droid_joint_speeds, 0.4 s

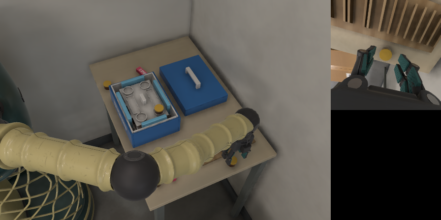R joints 115 53 41 78 -68 -67 -70, 826 -551 70, 0 -1 -100, 99 -11 0, 61. Torso joints 596. Base. Camera 278 -939 1161, 31 52 -79, 86 -51 0

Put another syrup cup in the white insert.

[-0.10, 0.00, 0.03, -0.01, -0.04, 0.07, 0.01, 0.46, 0.002, 0.000, 0.000, 0.000]
